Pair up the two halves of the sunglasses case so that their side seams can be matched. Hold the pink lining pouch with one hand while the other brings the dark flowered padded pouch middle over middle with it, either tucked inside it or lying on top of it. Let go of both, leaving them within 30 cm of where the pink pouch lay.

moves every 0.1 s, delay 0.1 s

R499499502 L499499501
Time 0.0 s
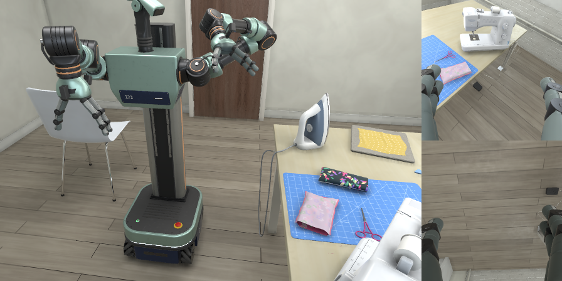C529 R405591431500600500599500486126t500425646i512574647m488574647e384556505 L515563481533552421413485453126t500575645i512426647m488426647e551552580

R499498502e500500500 L499497501e500498499
R499494502e500493501 L499493501e500494499
R499487502e500487501 L499487502e500488499
R499481502e500483500 L498481502e501483498
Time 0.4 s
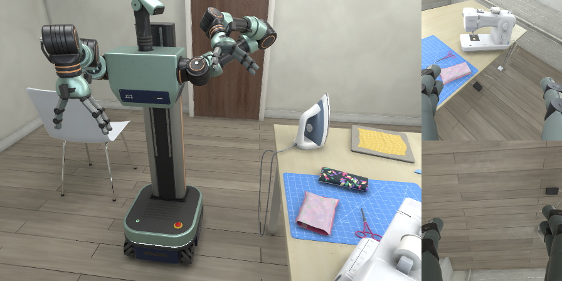C529 R405589431500600500599500486126t500425646i512574647m488574647e384553505 L516560480533552421413485453126t500575645i512426647m488426647e551549580

R499477502e500483498 L498476502e499476501
R499473502e499485497 L499472501e494469507
R498471502e499484497 L499470501e492467509
R498472502e499481498 L498472502e495471505
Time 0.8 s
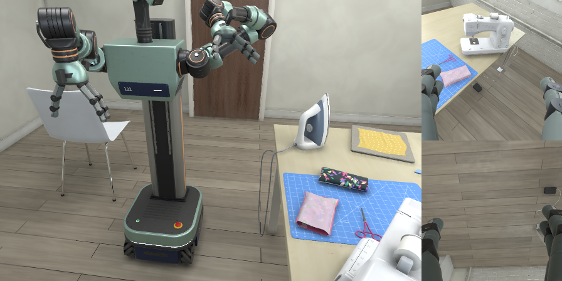C529 R405578431500600500599500486126t500425646i512574647m488574647e384546504 L516550480534552421413485453126t500575645i512426647m488426647e549537583

R499475502e500478500 L498475502e500477499
R500476502e500477500 L499475501e500477499
R500477501e500477500 L500476501e500477499
R499476501e500476500 L499476501e501478498
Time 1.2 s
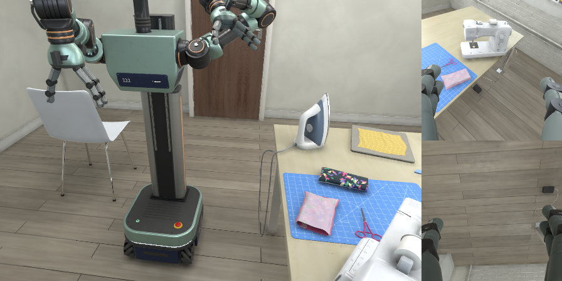C529 R405568431500600500599500486126t500425646i512574647m488574647e384536504 L515539480533552421413485453126t500575645i512426647m488426647e548527583

R498475502e500476500 L498475502e500477499
R498474502e500477500 L499474502e499475500
R499475502e500478500 L499475502e499476500
R499477502e500477500 L499476501e501478498
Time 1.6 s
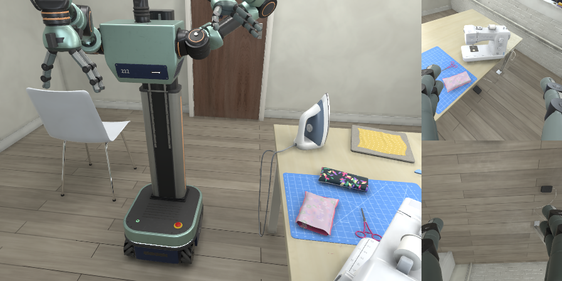C529 R405557431500600500599500486126t500425646i512574647m488574647e384526504 L515529481534552421413485453126t500575645i512426647m488426647e548517584

R499477502e500477500 L499477501e502479497
R499476502e500478500 L499476501e500478499
R499477502e500476500 L499476501e502479497
R499481502e500471503 L499480502e508486489
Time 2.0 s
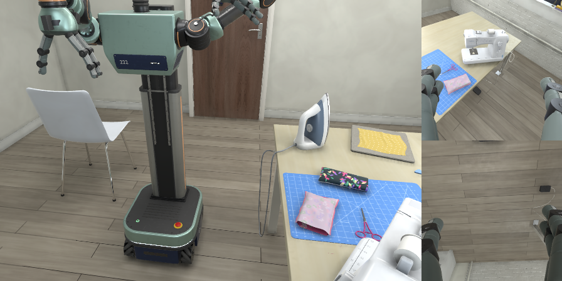C529 R405548431500600500599500486126t500425646i512574647m488574647e384516504 L516520480533552421413485453126t500575645i512426647m488426647e549507583

R499488502e501476503 L498488502e510494488
R499493502e500488502 L499494501e504497493
hold
hold
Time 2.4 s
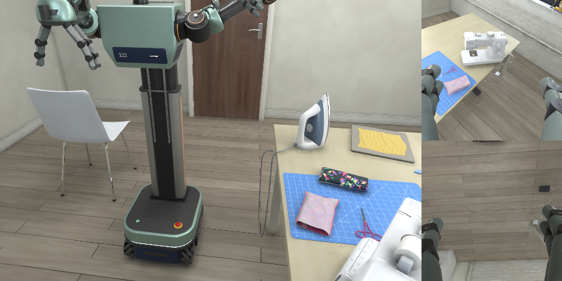C529 R405545431500600500599500486126t500425646i512574647m488574647e384509505 L515517480533552421413485454126t500575645i512426647m488426647e551506580

hold
hold
R499499503
hold
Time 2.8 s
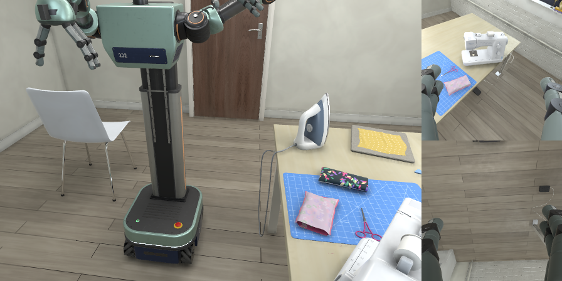C529 R405545431500600500599500486126t500425646i512574647m488574647e384509505 L515517481533552421413485453126t500575645i512426647m488426647e551506580

L498500501501501501500
L497501500502501502500
L496502499503502503500
L495504499504503503500
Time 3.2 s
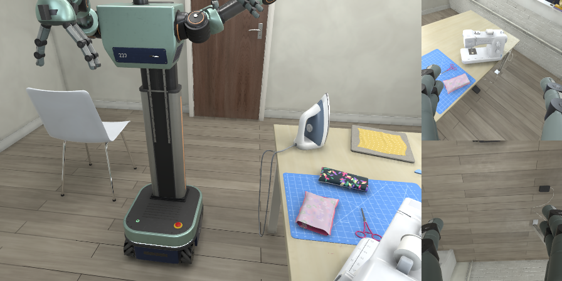C529 R405545431500600500599500486126t500425646i512574647m488574647e384510505 L515518480531555422412484454126t500575645i512426647m488426647e552506579

L493505498505504505500
L492507497506505506500
L491508496507506507500
L489508496508507509500
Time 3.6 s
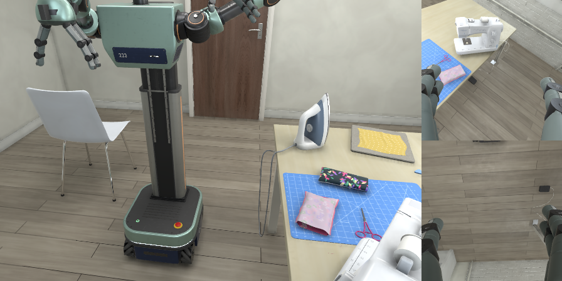C529 R405545431500600500599500486126t500425646i512574647m488574647e384510505 L512521478520563425411481459126t500575645i512426647m488426647e554509574

L487509496509508510500
L485510496509509511500
L483510496510510512500
L482509496510511513500
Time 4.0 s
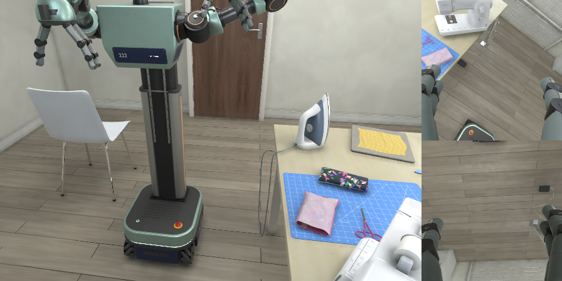C529 R405545431500600500599500486126t500425646i512574647m488574647e384510505 L505526476500575433410471467126t500575645i512426647m488426647e557513567

L480508497511512515500
L478507497511514517500
L478505497511515519500
L477503498511516521500
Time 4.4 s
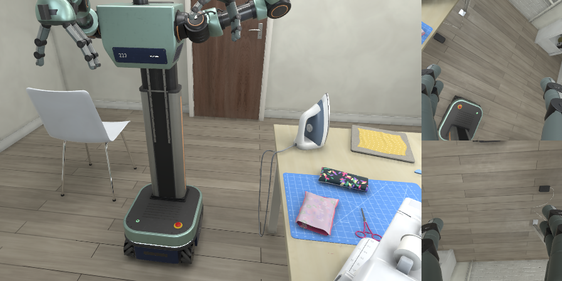C529 R405545431500600500599500486126t500425646i512574647m488574647e384510505 L496530474469580449414454479126t500575645i512426647m488426647e559520557

L478500498511516522500
L479497498510516524500
L480493498509516526500e501527476
L482490496508517529500e499529477
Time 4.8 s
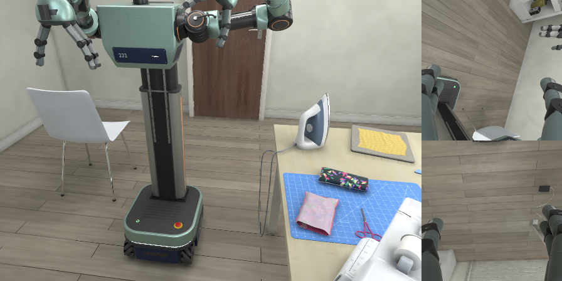C529 R405545431500600500599500486126t500425646i512574647m488574647e384510505 L487529473434569472431429489126t500575645i512426647m488426647e560531547

L488487494507516531500e498529478
L493485492506515533500e496536477
L500484489505513535500e494538478
L507484486505511537500
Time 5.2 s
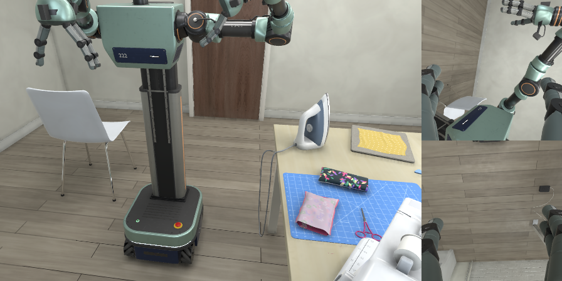C529 R405545431500600500599500486126t500425646i512574647m488574647e384510505 L483522470405532494469405493126t500575645i512426647m488426647e559544538

L516485482504508539500
L524488477504505541500
L533495472504502542500
L543504468504498544500
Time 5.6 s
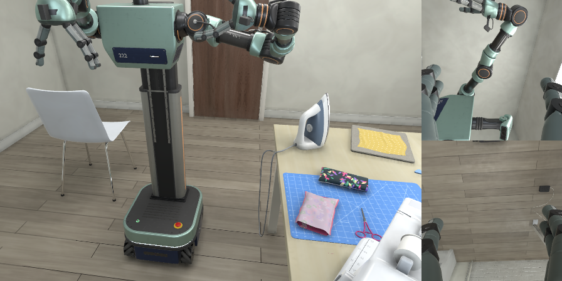C529 R405545431500600500599500486126t500425646i512574647m488574647e384510505 L494516459404473503526404487126t500575645i512426647m488426647e554562531

L550515466504494543500
L558528464506490545500
L563544465508486544500
L567562466510482543500
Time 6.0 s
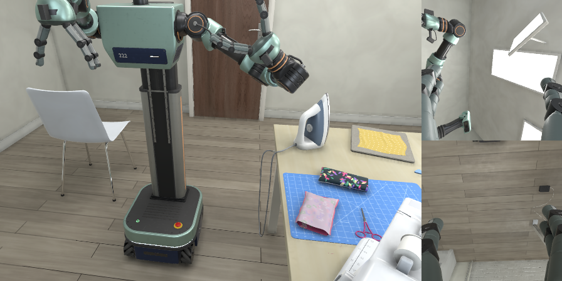C529 R405545431500600500599500486126t500425646i512574647m488574647e384510505 L519527444439422487579440489126t500575645i512426647m488426647e544582530

L568582471513478542500
L569608476520477542500
L568638484531483541500
L558648496538496537500
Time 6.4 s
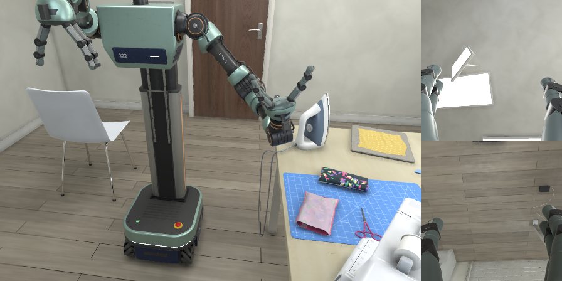C529 R405545431500600500599500486126t500425646i512574647m488574647e384510505 L549571432499412452600495508126t500575645i512426647m488426647e530600535

L545630507537508532500
L534599512532514528500
L528574512528515525500
L524561512528515524500
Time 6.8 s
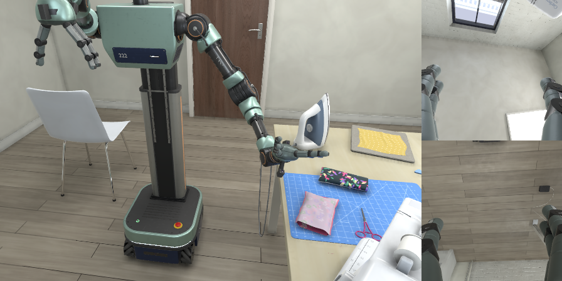C529 R405545431500600500599500486126t500425646i512574647m488574647e384510505 L566618435518450416594535499126t500575645i512426647m488426647e530604546

L518545509528514521500
L512534507529513518500
L505524505529511515500
L499521507529509513500
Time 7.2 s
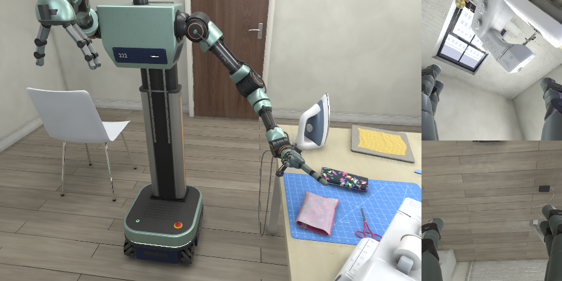C529 R405545431500600500599500486126t500425646i512574647m488574647e384510504 L572636437510491401581559503126t500575645i512426647m488426647e540596556

L495522510529507512500
L493523513528504510500
L493523517528500510500
L496522519527495510500
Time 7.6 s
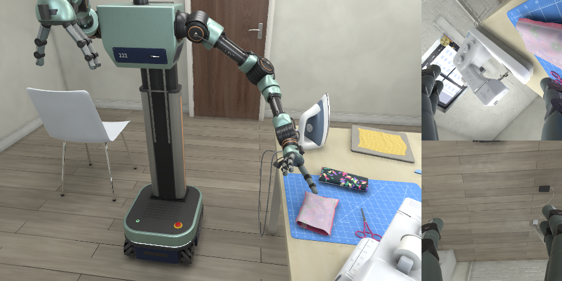C529 R405545431500600500599500486126t500425646i512574647m488574647e384510504 L570647442502532405571566524126t500575645i512426647m488426647e550583561

L501520520525490511500
L507516520522485513500
L513512519518480514500
L517508517514476513500
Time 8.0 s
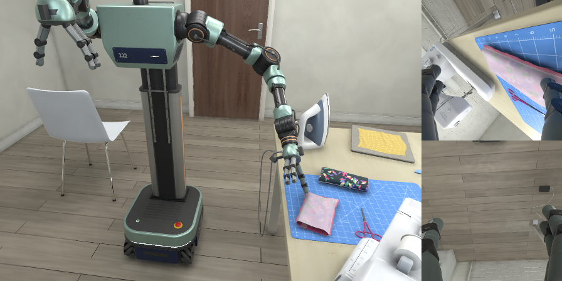C529 R405545431500600500599500486126t500425646i512574647m488574647e384510504 L573656450511561422550565558126t500575645i512426647m488426647e555574560

L520505515512473512500
L521502515509471512500
L520501515507471511500
L519499516506471510500
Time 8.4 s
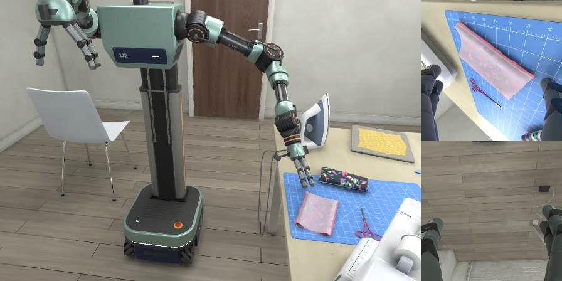C529 R405545431500600500599500486126t500425646i512574647m488574647e384510504 L582659456527575439511561579126t500575645i512426647m488426647e556571558

L518498517505471509500
L516497517504473507500
L515496517503473506500
L514494517502474505500
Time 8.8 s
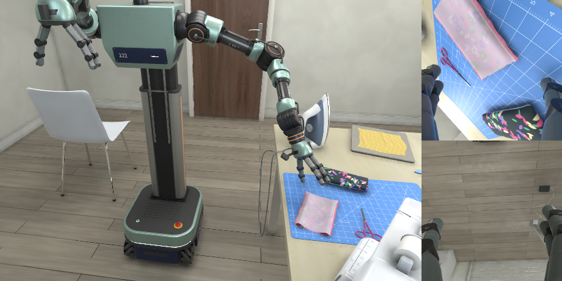C529 R405545431500600500599500486126t500425646i512574647m488574647e384510504 L590659463539582457472555579126t500575645i512426647m488426647e557569556

L513493518501475504500
L511493518501476503500
L509493517501477502500
L508492515501479501500
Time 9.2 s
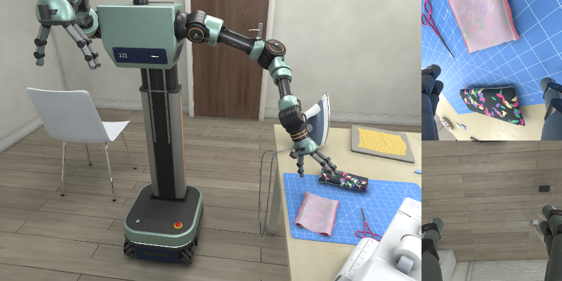C529 R405545431500600500599500486126t500425646i512574647m488574647e384510504 L595656470547584474443551564126t500575645i512426647m488426647e557567554

L507492515501481501500
L506492515500482500500
L505492514500483500500
L504492513500484500500
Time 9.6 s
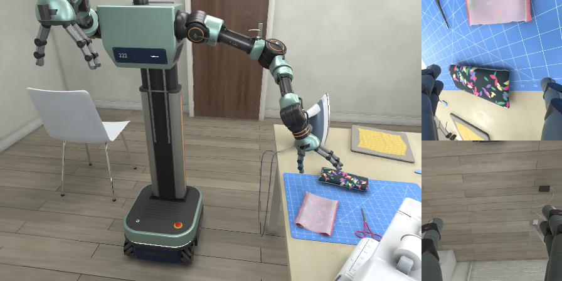C529 R405545431500600500599500486126t500425646i512574647m488574647e384510504 L598654476551585488428551547126t500575645i512426647m488426647e558566553

L503492512500486499500
L503493511500488499500
L502493509500490499500
L502493508500491499500
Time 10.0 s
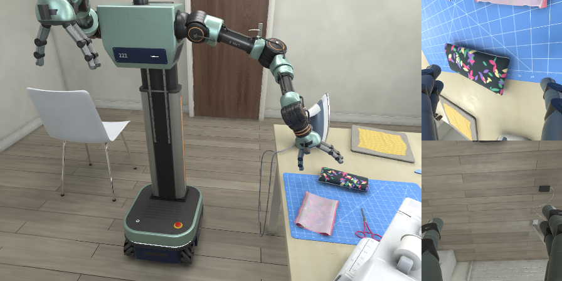C529 R405545431500600500599500486126t500425646i512574647m488574647e384510504 L600652480554584497421551533126t500575645i512426647m488426647e558565552

L500494507500493499500
L500495506500494499500
L500496505500496499500
L500497504500498500500
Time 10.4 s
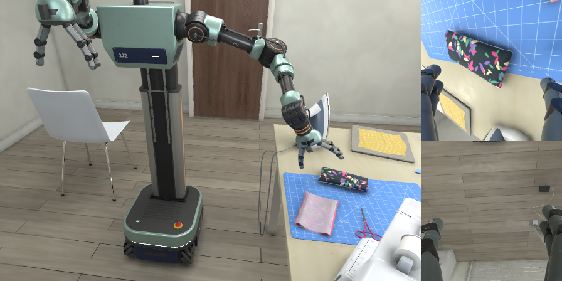C529 R405545431500600500599500486126t500425646i512574647m488574647e384510504 L600650482555584502419552526126t500575645i512426647m488426647e558565552

hold
hold
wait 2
L499498502
L498497503
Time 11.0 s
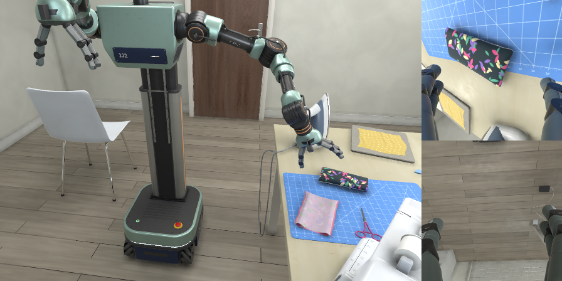C529 R405545431500600500599500486126t500425646i512574647m488574647e384510504 L601650482554584502419552526126t500575645i512426647m488426647e558564552

hold
hold
hold
R498504498500506495500e494512494 L501501504499501500500t500492500i500508500m500508500
R497509492500512490500e489523489 L502503505498502500500t500488500i500512500m500512500
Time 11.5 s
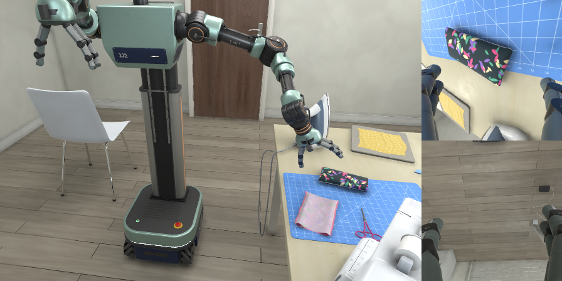C529 R405545431500600500599500486126t500425646i512574647m488574647e384511504 L600650483554584502419552526126t500575646i512426647m488426647e559563552

R495513489500515487500 L502504505498503500500t500489500i500511500m500511500
R495512488500516487500e486514493 L502505504498503500500t500492500i500511500m500511500
R497511489500515487500e487510495 L502505505497503500500t500493500i500511500m500511500
R497510491500515487500e488517492 L503505506497503500500t500494500i500511500m500511500
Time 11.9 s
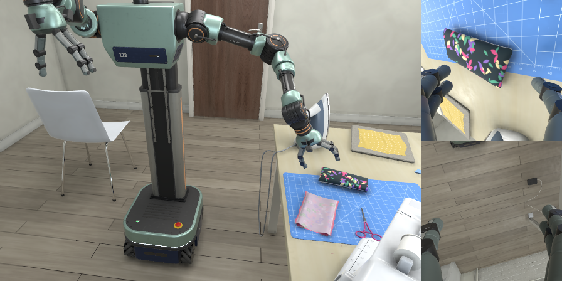C529 R404550425518598499592483465126t500425646i512574647m488574647e378518500 L602653484554584497420553527102t500561646i512442647m488442647e559560552

R497511492501515487500e488524492 L503505505497503500500t500494500i500511500m500511500e501499502
R496512491502515488500 L503505504498503500500t500494500i500511500m500511500
R495513492503515488500 L502505505498503500500t500493500i500511500m500511500
R495514494504515488500 L503505506497503499500t500492500i500511500m500511500
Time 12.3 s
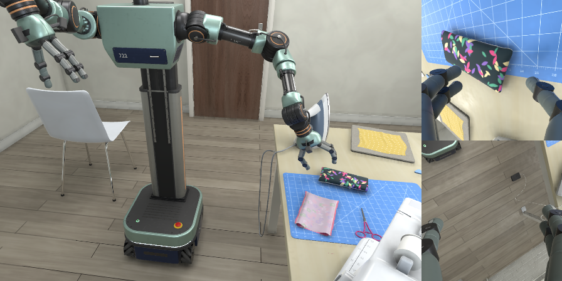C529 R404555420535594495578469445126t500425646i512574647m488574647e373529497 L603656485554584492421554529080t500553646i512456647m488456647e560558553

R495513495505515488500 L503504506497503499500t500491500i500505500m500505500
R495512495505515488500 L503504505498503500500t500491500i500505500m500505500
R494513495506515488500 L502504505498502500500t500491500
R495514496506514488500 L502504505498502500500t500496500
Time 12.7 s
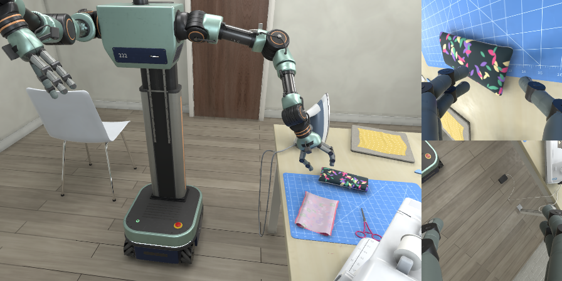C529 R403560417549587493557462428126t500425646i512574647m488574647e368538496 L605659487554583487422555531062t500543646i512464647m488464647e560558554

R495514497506514488500 L502503504498502500500t500495499i500507499m500507499
R495515499508514488500 L502503504498502500500i500501500m500501500
R494514499509513488500 L501503503498502500500t500494499i500504499m500504499
R494514500509513488500 L501502504499502500500t500498500i500498500m500498500
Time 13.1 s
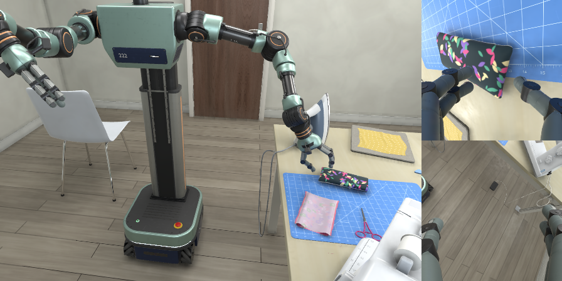C529 R401566415561579491535463414126t500425646i512574647m488574647e364547496 L606661487554583483423556531052t500537645i512468647m488468647e560559555

R494514501509513489500 L501502504499502500500
R495515501509513489500 L502502504498502499500
R495516501510513489500 L501503504
R495515503511512489500 L501502503499502500500i500499500m500499500
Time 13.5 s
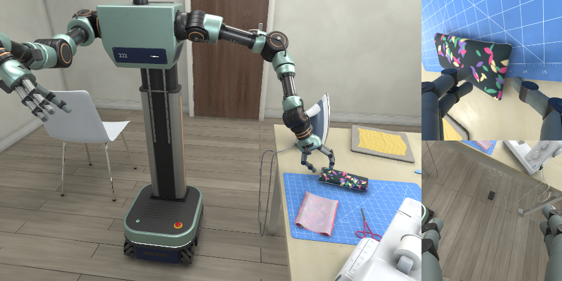C529 R399573414571569488512471405126t500425646i512574647m488574647e361557497 L607663488554582480424557532052t500535645i512467646m488467646e560560556

R495515505511511489500 L501502503498502500500
R496514505511510489500 L501502503
R497509504507506493500 L500500503499501500500
hold
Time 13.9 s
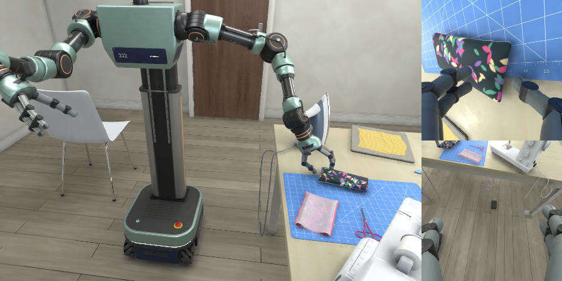C529 R398579415579560487494487401126t500425646i512574647m488574647e358565499 L607664489553582477425558533052t500535645i512466646m488466646e559561557

hold
R499500502500500500500
L500499501
L500500501
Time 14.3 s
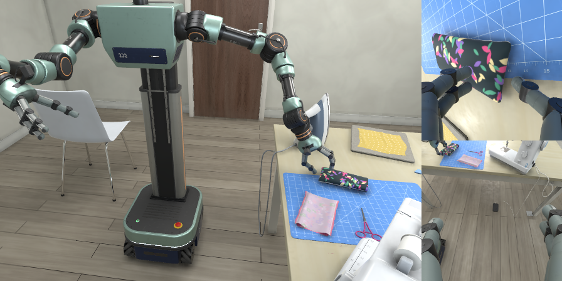C529 R398579415579559487493487401126t500425646i512574647m488574647e358566500 L608664489553582477425558533052t500535645i512466646m488466646e559561557

L499501502
L499503502
L499504501
L499503501
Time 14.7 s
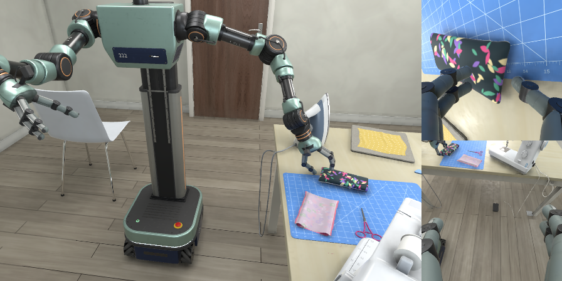C529 R398579415579559487493487401126t500425646i512574647m488574647e358566500 L608666489553582477425557533052t500535645i512466646m488466646e558565559

L499498501
hold
Lt500502500
Lt500501500
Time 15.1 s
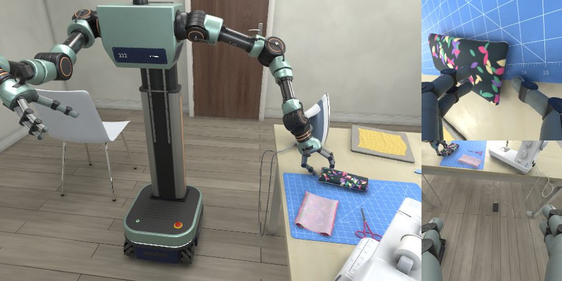C529 R398579415579559487493487401126t500425646i512574647m488574647e358566499 L608666489553582477425557533052t500535645i512466646m488466646e558565559

L499498502
hold
hold
L503498500
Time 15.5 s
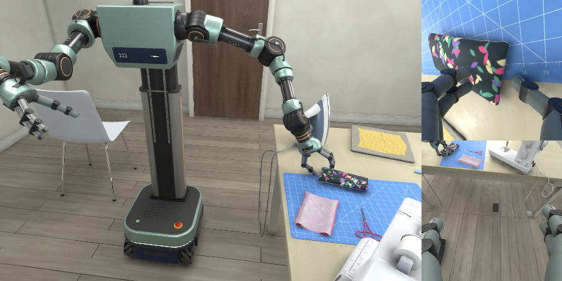C529 R398579415579559487493487401126t500425646i512574647m488574647e358566500 L608666489553582477425558533052t500535645i512466646m488466646e558565559

L508498497
L512498496
L512498495
L512498495
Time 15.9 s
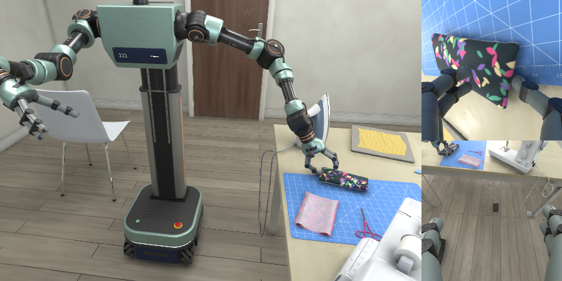C529 R398579415579559487493487401126t500425646i512574647m488574647e358566500 L612666487553582477425557533052t500535645i512466646m488466646e557569559

L512498495
L508498498
L503498499
L500498501
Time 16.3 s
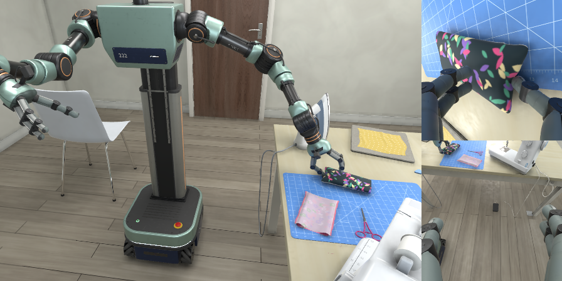C529 R398579415579559487493487401126t500425646i512574647m488574647e358566500 L616666485553582477425557533052t500535645i512466646m488466646e556572557

hold
hold
Lt500498500i500501500m500501500
Lt500485501i500510501m500510501
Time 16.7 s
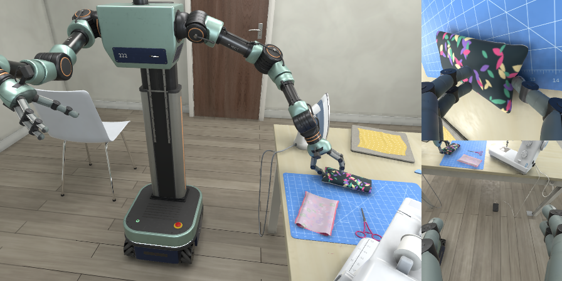C529 R398579415579559487493487401126t500425646i512574647m488574647e358566500 L616666485553582477425557533052t500535645i512466646m488466646e556572557

Lt500480498i500519496m500519496
Lt500479496i500519495m500519495
Lt500479494i500518494m500518494
Lt500482495i500515496m500515496
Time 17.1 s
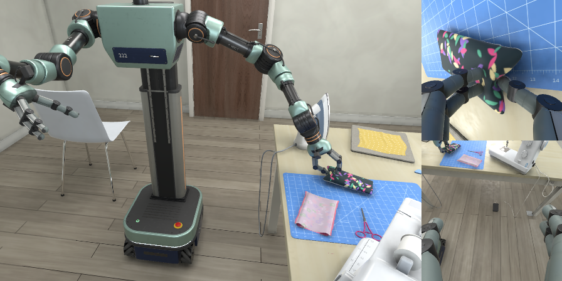C529 R398579415579559487493487401126t500425646i512574647m488574647e358566500 L616666485553582477425558533007t500511642i512486642m488486642e556572558

Lt500485495i500513496m500513496
Li500513496m500513496
Li500514495m500514495
Li500514494m500514494
hold
Lt500489495
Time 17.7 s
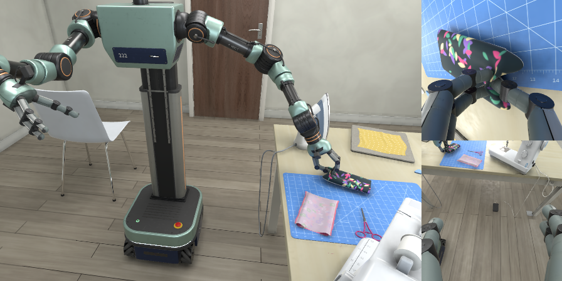C529 R398579415579559487493487401126t500425646i512574647m488574647e358566500 L616666485553582477425557533000t500507643i512493642m488494642e556572558

hold
R499500502501500499500t500504500i500496500m500496500 L497496499
R498504505506502497500t500512500i500488500m500488500 L489484487499498498500
R497509509511504494500i500489500m500489500 L480470475498497497500
R496512511514504492500t500507500i500497500m500497500 L475462467498496496500
R496512510515504492500t500505502i500497501m500497501 L475463467499496496500
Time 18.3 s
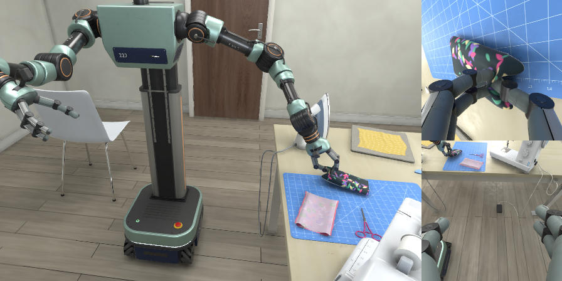C529 R398582417582556490489499401109t500436646i512562647m488562647e357568500 L611659478556580477426560530000t500507643i512494642m488494642e557568555

R497512510515504492500t500497500i500498500m500498500 L474463468498497496500
R498512511515504492500t500500499i500497499m500497499 L472463470498498496500
R497511512515504492500t500502498i500498499m500498499 L468466473498501495500
R497512512515504492500t500507501i500496501m500496501 L462470474498505496500
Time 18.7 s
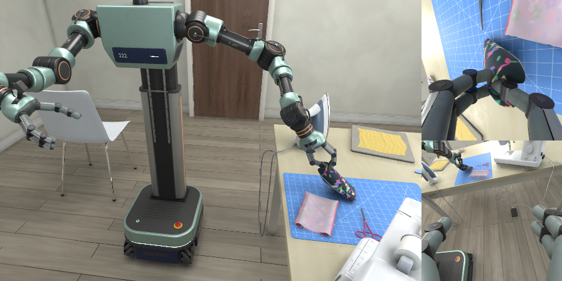C529 R397587421588548497485522404106t500437646i512560647m488560647e355571502 L600644464561576478428565526000t500507643i512494642m488494642e556569551

R496512511515504493500t500518501i500487501m500487501 L457477478497509497500
R497512511515504492500t500502500i500498500m500498500 L452482479497513497500
R497512511515505492500t500495499i500504499m500504499 L450488483497516497500
R498512512515505492500 L449490485497518497500
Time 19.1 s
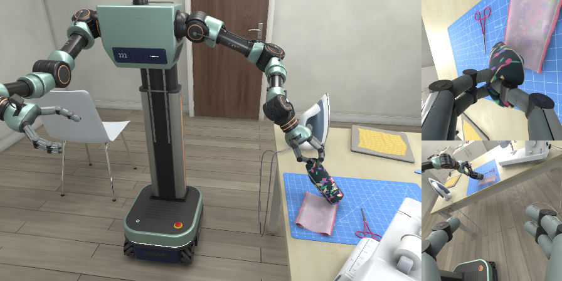C529 R396593425593538501483544412090t500446647i512554647m488554647e353575504 L582635454560572466436569533000t500507643i512494642m488494642e555572550

R497511511515504492500 L449491488497519498500
R497512511515504492500 L449492490497519498500
R497512511515504493500 L449492492497519498500
R498512512515504493500 L449491494497519498500
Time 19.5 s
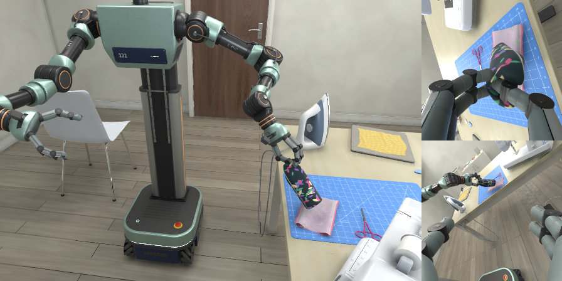C529 R395598429596527502483564425102t500440646i512559647m488559647e351581507 L560632448551568448449573546000t500507643i512494642m488494642e554575553

R498511512514504492500 L450491497497519498500
R497512512515505492500 L450492499497519498500
R497512511515505492500 L450492501497519498500
R497513511515504492500 L450491501497519497500
